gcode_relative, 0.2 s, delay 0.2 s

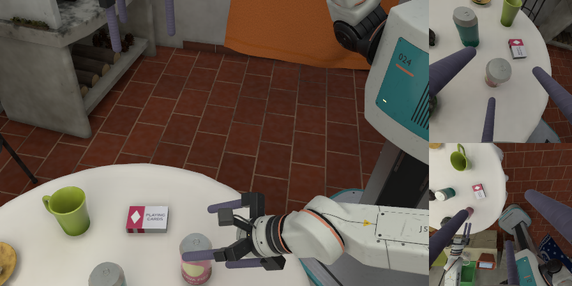R 657 -328 1189, 0 0 -100, 0 -100 0, 116. L 696 4 904, 43 -64 -64, -54 -75 38, 116. Camera 927 354 1577, -40 -60 -69, -84 55 1

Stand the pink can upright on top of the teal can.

T1 G91 G1 X0.1 Y-0.4 Z-0.1
T2 G91 G1 X10.4 Y-16.0 Z-16.8
